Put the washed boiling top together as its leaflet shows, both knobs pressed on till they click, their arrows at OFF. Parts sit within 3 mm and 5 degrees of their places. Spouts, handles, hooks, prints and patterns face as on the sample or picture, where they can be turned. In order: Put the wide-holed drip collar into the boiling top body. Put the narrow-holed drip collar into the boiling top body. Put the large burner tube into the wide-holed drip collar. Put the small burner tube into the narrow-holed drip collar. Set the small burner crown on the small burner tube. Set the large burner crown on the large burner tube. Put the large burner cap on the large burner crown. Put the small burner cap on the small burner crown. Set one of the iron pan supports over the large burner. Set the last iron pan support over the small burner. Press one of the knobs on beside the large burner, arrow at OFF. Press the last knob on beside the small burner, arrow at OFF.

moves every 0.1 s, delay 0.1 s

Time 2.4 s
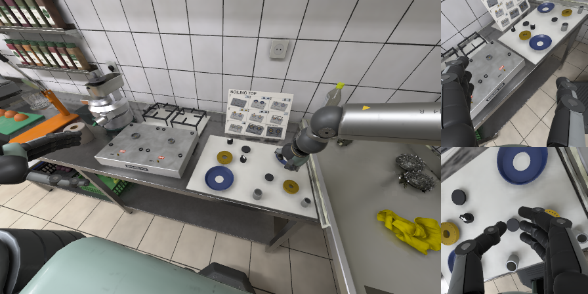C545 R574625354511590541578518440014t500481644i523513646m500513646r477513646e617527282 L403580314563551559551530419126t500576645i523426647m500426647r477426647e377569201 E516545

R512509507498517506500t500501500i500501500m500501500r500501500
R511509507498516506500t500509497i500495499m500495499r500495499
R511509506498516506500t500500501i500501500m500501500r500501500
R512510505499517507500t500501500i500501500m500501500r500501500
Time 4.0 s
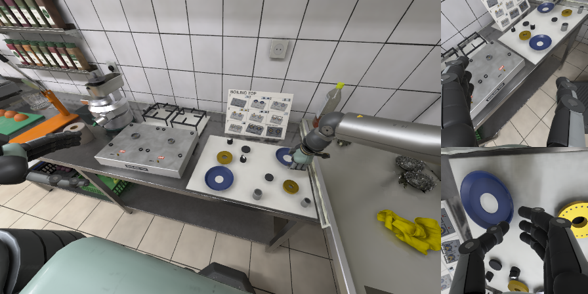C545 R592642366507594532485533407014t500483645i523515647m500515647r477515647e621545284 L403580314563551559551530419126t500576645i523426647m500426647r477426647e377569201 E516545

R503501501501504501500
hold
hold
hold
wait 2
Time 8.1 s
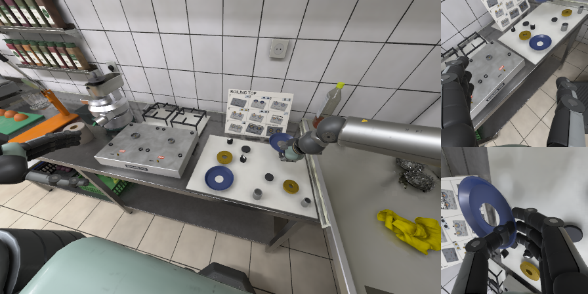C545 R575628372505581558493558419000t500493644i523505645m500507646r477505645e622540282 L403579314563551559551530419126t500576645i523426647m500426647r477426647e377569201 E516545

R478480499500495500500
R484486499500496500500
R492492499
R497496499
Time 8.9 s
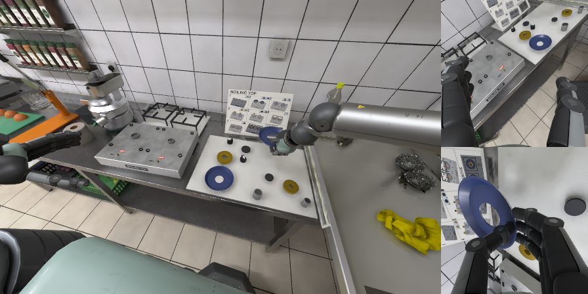C545 R566620371500582558499558419000t500493644i523505645m500507646r477505645e619536283 L403580314563551559551530419126t500576645i523426647m500426647r477426647e377569201 E516545

Ri500487494m500481491 B500506500
B499513500
R498499499 B498520501
B497526501
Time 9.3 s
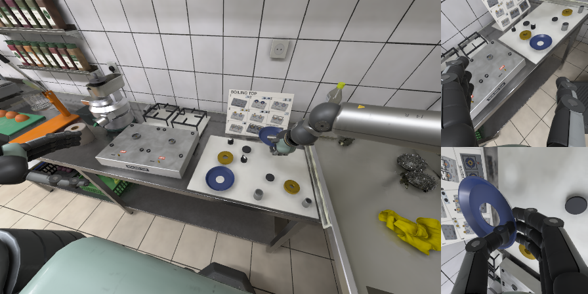C545 R565620371500581558499558419000t500493644i523505645m500507646r477505645e618536283 L403579314563551559551531419126t500576645i523426647m500426647r477426647e376569201 E516545

B497531501
B497537501
B497543501
B496547501
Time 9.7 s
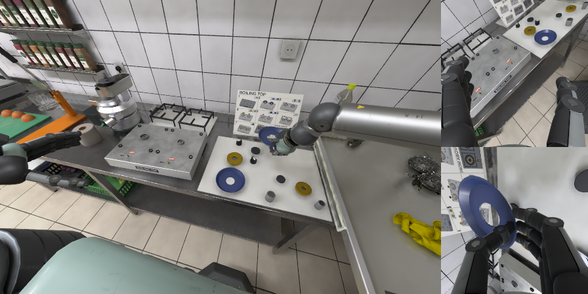C545 R565620371500581558499558419000t500493644i523505645m500507646r477505645e618536283 L403580314563551559551531420126t500576645i523426647m500426647r477426647e376569201 E516545

B496552501
B495556502
B495559502
B495562502
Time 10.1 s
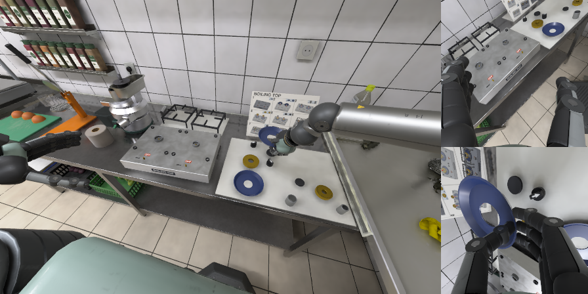C545 R566620371500582558499558418000t500493644i523505645m500507646r477505645e619536283 L403580314563551559551531419126t500576645i523426647m500426647r477426647e377569201 E516545

B495564502
B494566502
B494567502
B494568502
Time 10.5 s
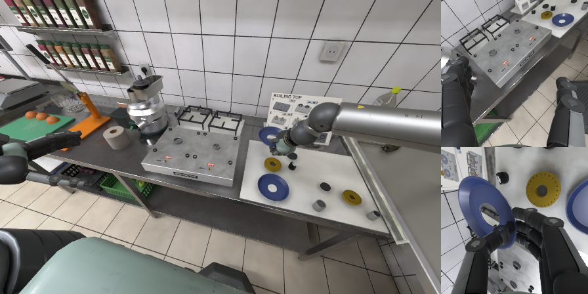C545 R566620371500582558499558418000t500493644i523505645m500507646r477505645e615536284 L403580314563551559551530419126t500576645i523426647m500426647r477426647e373569202 E516545

B494568502
Rm500480490r500486493 B495566501
B495564501
B495563502
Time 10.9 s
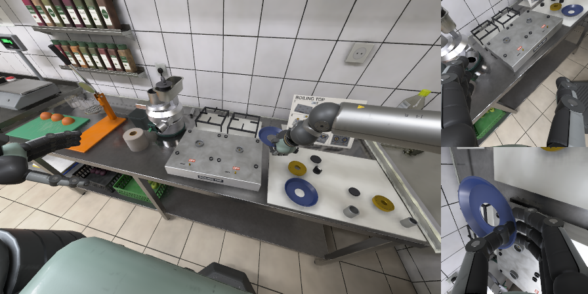C545 R566620371500582558499558418000t500493644i523505645m500507646r477505645e620536283 L403580314563551559551530419126t500576645i523426647m500426647r477426647e378569201 E516545

B494560502
B495556502
B496552501
B496548501
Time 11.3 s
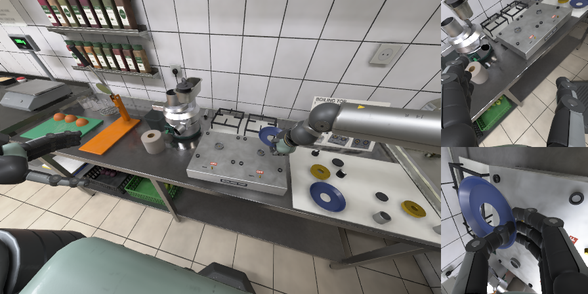C545 R566620371500582558499558418000t500493644i523505645m500507646r477505645e620536283 L403580314563551559551530419126t500576645i523426647m500426647r477426647e378569201 E516545

B496544501
B497538501
B497533501
B498526501
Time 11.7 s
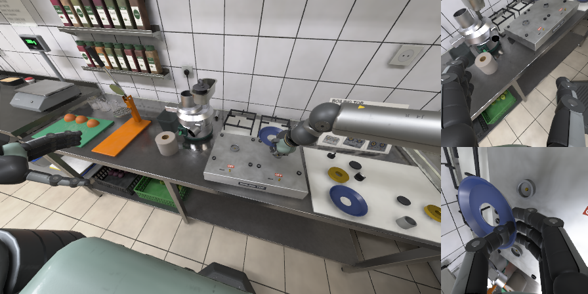C545 R566620371500582558499558418000t500493644i523505645m500507646r477505645e618536283 L404580314563551559551530419126t500576645i523426647m500426647r477426647e376569201 E516545

B498520501
B499514500
B500507500
hold
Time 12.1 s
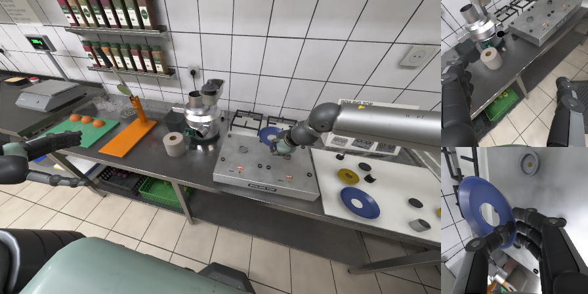C545 R566620371500582558499558418000t500493644i523505645m500507646r477505645e620536283 L404580314563551559551530419126t500576645i523426647m500426647r477426647e378569201 E516545

hold
hold
hold
hold
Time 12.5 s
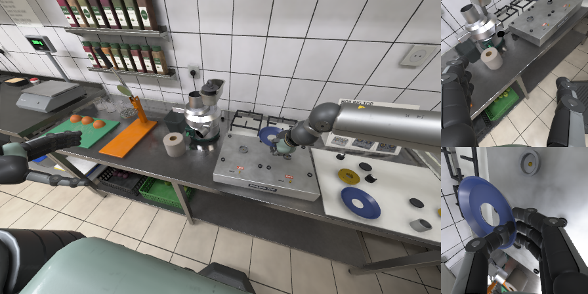C545 R566621371500582558499558418000t500493644i523505645m500507646r477505645e619536283 L403579314563551559551531419126t500576645i523426647m500426647r477426647e376569201 E516545

hold
hold
hold
R495500499500499500500
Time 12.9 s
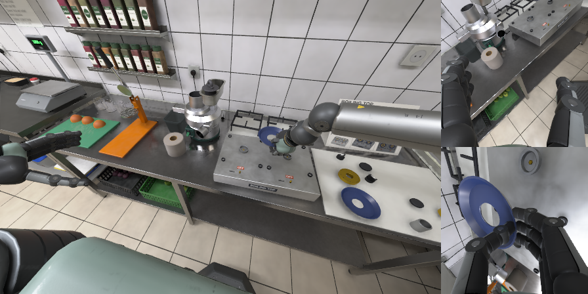C545 R566620371500582558499558418000t500493644i523505645m500507646r477505645e619536283 L403580314563551559551530419126t500576645i523426647m500426647r477426647e377569201 E516545

R486501499500497500500
R477503499501495500500m500479489
R470504499501494500500
R463505499501492500500
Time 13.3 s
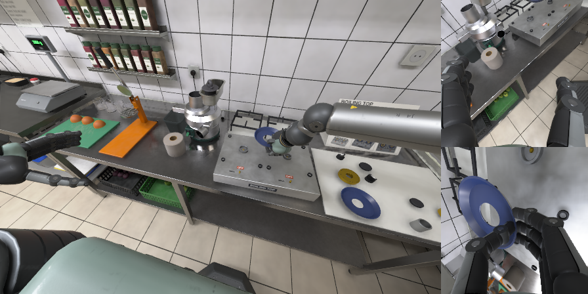C545 R558622371497581558503558419000t500493644i523505645m500507646r477505645e615537287 L403580314563551559551530419126t500576645i523426647m500426647r477426647e377569201 E516545

R459505499501491500500
R461506499500492500500e478503516
R468504499500494500500e480500513
R478502499501495500500
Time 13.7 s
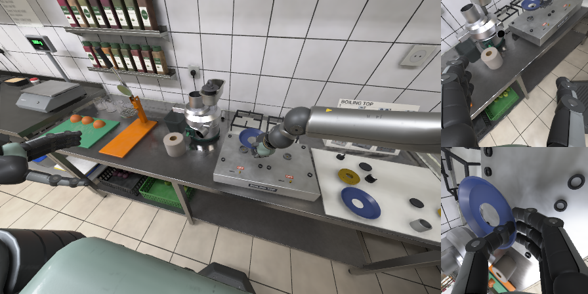C545 R542624371491581557512558419000t500493644i523505645m500507646r477505645e608539292 L403580314563551559551530419126t500576645i523426647m500426647r477426647e377569201 E516545

R486501499
R493500498500499501500i500488495
R498499498500499501500
R501499499
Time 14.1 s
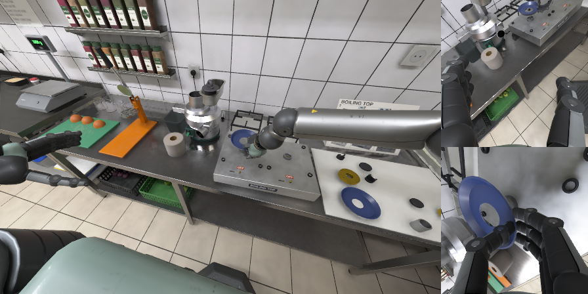C545 R535625371488581557516558420000t500493644i523505645m500507646r477505645e604539294 L403580314563551559551530419126t500576645i523426647m500426647r477426647e377569201 E516545

hold
hold
hold
R501506499499500499500
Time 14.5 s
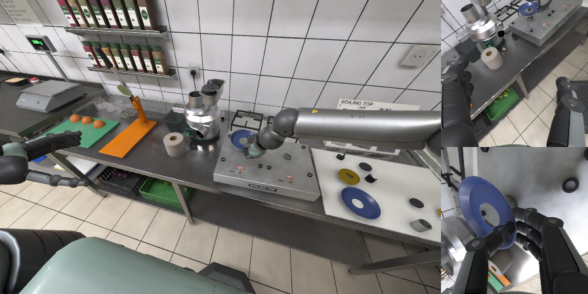C545 R535626371488581557516558420000t500493644i523505645m500507646r477505645e604539294 L403580314563551559551530419126t500576645i523426647m500426647r477426647e377569201 E516545

R502514499497500498500
R502520498495500498500
R502521498496500498500
R501517498498500499500
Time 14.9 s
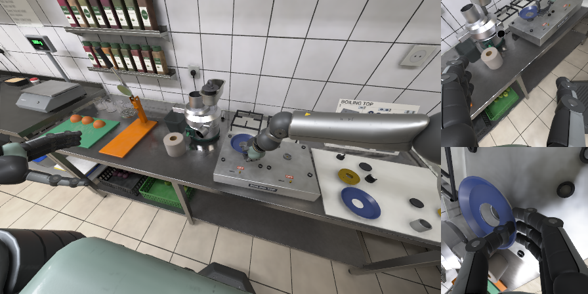C545 R536634371490585552518552417000t500493644i523505646m500507646r477505645e601543297 L403580314563551559551530419126t500576645i523426647m500426647r477426647e377569201 E516545

R501512499
R501509499500500500500
R500508498
R500504498
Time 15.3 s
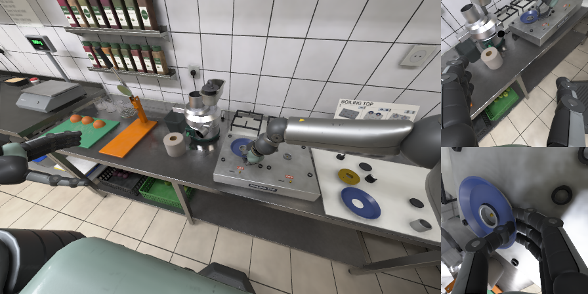C545 R536639371491586551518552416000t500493644i523505646m500507646r477505645e600546298 L403580314563551559551530419126t500576645i523426647m500426647r477426647e377569201 E516545

R501501499
hold
hold
R501497499498500500500t500521488i500490496m500483492r500490496
R501496499496500501500t500507497i500497499m500494498r500496499
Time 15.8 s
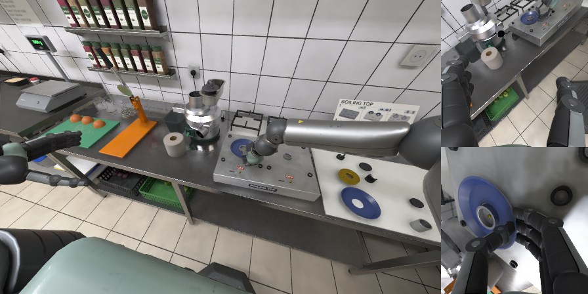C545 R536640371491586550518551416000t500493644i523505646m500507646r477505645e600546298 L403580314563551559551530419126t500576645i523426647m500426647r477426647e377569201 E516545

R500496499497500501500t500499500i500501500m500501500r500501500
hold
Rt500500499
Rt500500499i500501499m500501499r500501499
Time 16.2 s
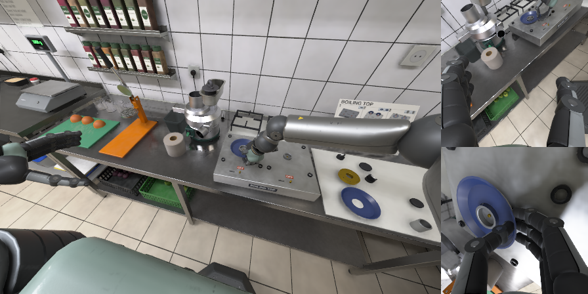C545 R536639371490588547518548414001t500490644i523506646m500509646r477507646e600546298 L403580314563551559551530419126t500576645i523426647m500426647r477426647e377569201 E516545

Rt500498500i500503500m500503500r500503500
Rt500494500i500508500m500507500r500507500
Rt500493500m500505500r500507501
Rt500495500i500505501m500503500
hold
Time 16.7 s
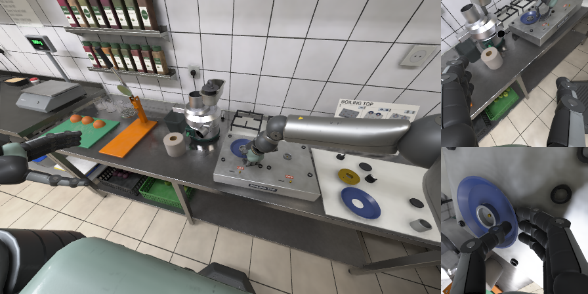C545 R536639371490588547518548414012t500485644i523514646m500515646r477513646e600546298 L403580314563551559551530419126t500576645i523426647m500426647r477426647e377569201 E516545

R501495496
R502488493
R506481488500501500500
R509478483500502500500
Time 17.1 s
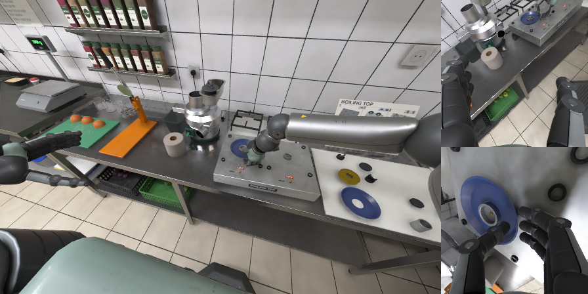C545 R536635369490588547518548414013t500484644i523515647m500515646r477514646e601544297 L403580314563551559551530419126t500576645i523426647m500426647r477426647e377569201 E516545

R519479478499506500500e515482488
R530484474498510499500
R539490472498513499500
R544495472498515500500
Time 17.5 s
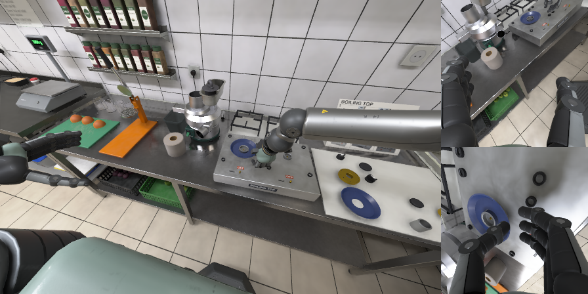C545 R549627358498588547506547412013t500484644i523515647m500515646r477514646e611537290 L403580314563551559551530419126t500576645i523426647m500426647r477426647e377569201 E516545

R546499473498516500500
R547501473498517500500e522496480
R546502474498517500500
R546502474497516500500
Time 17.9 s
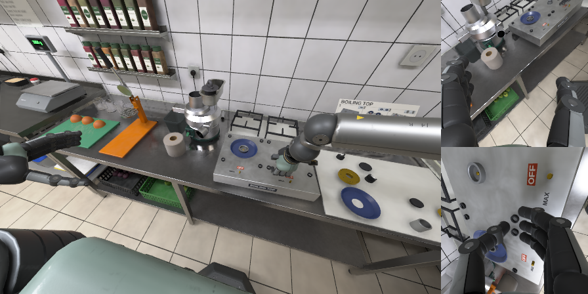C545 R569628347508590543483544412013t500484644i523515647m500515646r477514646e622536280 L403580314563551559551530419126t500576645i523426647m500426647r477426647e377569201 E516545

R546502473497516500500
R546502473498517501500
R546502474498517501500e520500473
R546502474498516500500
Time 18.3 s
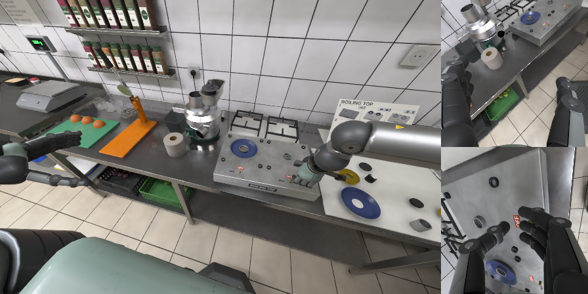C545 R590629336517591537461541417013t500484644i523515647m500515646r477514646e632537269 L403580314563551559551530419126t500576645i523426647m500426647r477426647e377569201 E516545

R546502474498516501500
R547502474498517501500
R547503474498517501500
R547503474498517501500
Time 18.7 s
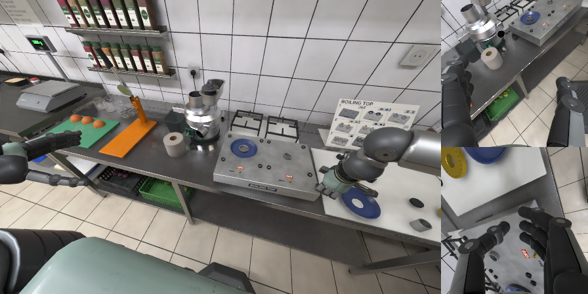C545 R611630325524593529441538429013t500484644i523515647m500515646r477514646e641539255 L403579314563551559551530419126t500576645i523426647m500426647r477426647e377569202 E516545

R546506474498516501500e513506469
R544510475499516501500e511508471
R538516478499514501500e508509477
R530522482499511501500e506512483
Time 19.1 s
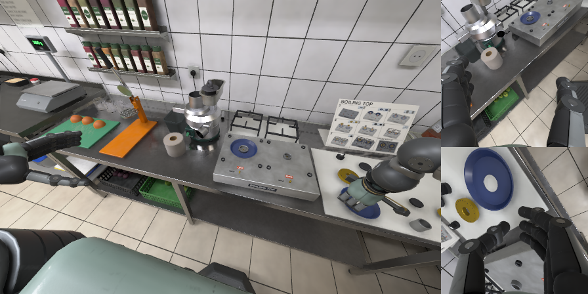C545 R628634316528594522426535442013t500484644i523515647m500515646r477514646e645542245 L403580314563551559551530419126t500576645i523426647m500426647r477426647e377569202 E516545

R519521489499506500500e503511493
R509517495500503500500e501507499
R502510498
hold
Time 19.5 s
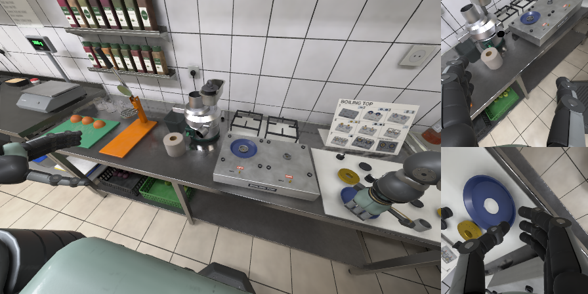C545 R636642313528594518421534449013t500484644i523515647m500515646r477514646e647546240 L403580314563551559551530419126t500576645i523426647m500426647r477426647e376569202 E516545

hold
hold
R502505501
R504511502
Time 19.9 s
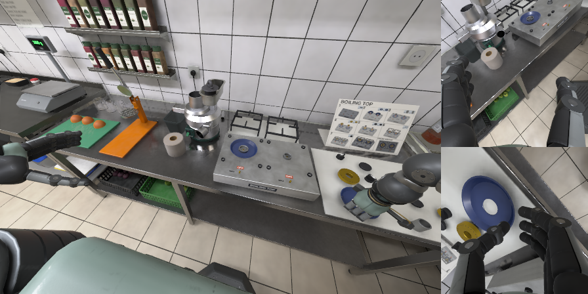C545 R636644313529594519421534449013t500484644i523515647m500515646r477514646e647547240 L403580314563551559551531419126t500576645i523426647m500426647r477426647e377569202 E516545

R506517503
R507520504
R507519503
R505516502
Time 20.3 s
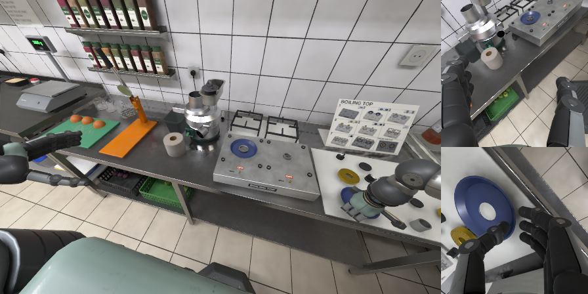C545 R638651314529594518421534449013t500484644i523515647m500515646r477514646e647549242 L403580314563551559551530419126t500576645i523426647m500426647r477426647e376569202 E516545

R504512501e500508502
R503508501e501509502
R502504500e501506501
Re501503500
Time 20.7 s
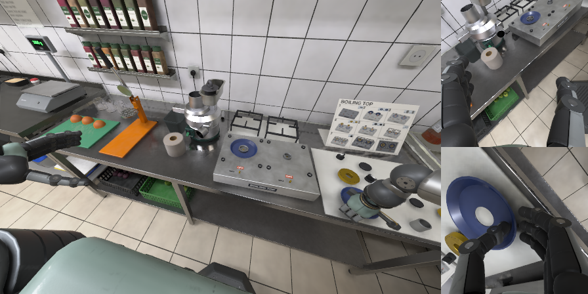C545 R640656316529594518421534449013t500484644i523515647m500515646r477514646e646553243 L403580314563551559551531419126t500576645i523426647m500426647r477426647e377569202 E516545

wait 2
Rt500501500i500498500m500499500r500499500
R499500499t500504500i500495500m500496500r500496500
Ri500495500
Rt500504501i500495500m500496501r500496501
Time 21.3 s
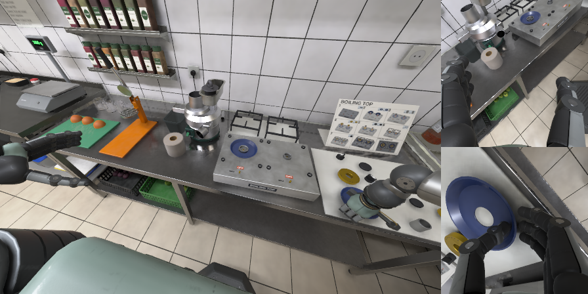C545 R640656316529594519421534449011t500485644i523513647m500514646r477513646e647554243 L403580314563551559551530419126t500576645i523426647m500426647r477426647e377569202 E516545

Rt500504501i500495500m500496501r500496501
Rt500504500i500495500m500495500r500495500
R500498499500500499500t500505500i500496500m500494500r500494500
R500492499501500497500t500506497i500497498m500497498r500496498
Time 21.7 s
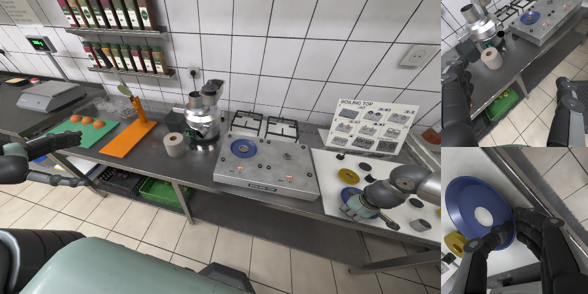C545 R640656316529594519421534449001t500490645i523507647m500508647r477507647e647554243 L403580314563551559551531419126t500576645i523426647m500426647r477426647e377569202 E516545

R500483499503500496500t500517491i500491495m500491495r500492495
R499471499505500493500t500527483i500485492m500485492r500487493
R497462500506499491500t500529481i500484492m500483492r500486493
R491459505506496490500r500486493
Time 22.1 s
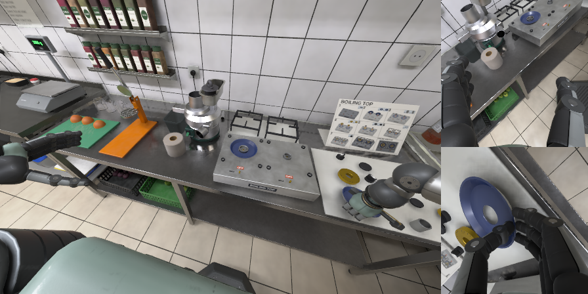C545 R640650315535591522424541450000t500492644i523505646m500507646r477504645e647552241 L403580314563551559551531419126t500576645i523426647m500426647r477426647e376569202 E516545

R484462511506493491500e497486508
R474467520505488493500e495486515
R467473526504485495500e493487520
R463480529503483497500e492490522
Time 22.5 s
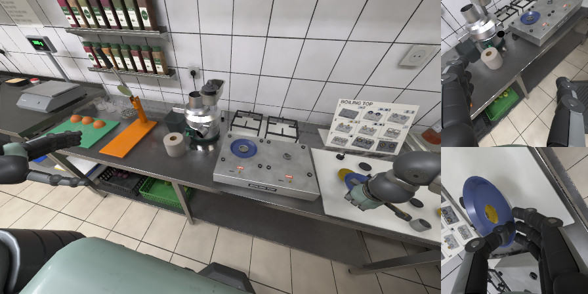C545 R633633321542584535435555447000t500492644i523505646m500507646r477504645e646546243 L403580314563551559551531419126t500576645i523426647m500426647r477426647e376569202 E516545

R462485531502481498500e492492521
R461489531501481499500e492494520
R461491530501481500500e491495520
R462492530500481500500
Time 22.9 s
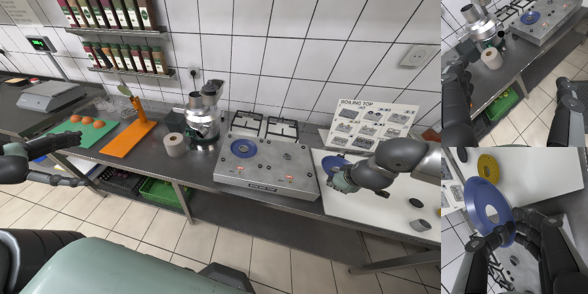C545 R616626334534581548454558433000t500492644i523505646m500507646r477504645e642543253 L403580314563551559551530419126t500576645i523426647m500426647r477426647e377569202 E516545

R462491531500481501500
R462493530501482501500
R463494530501482500500
R467497527501483500500e490498517
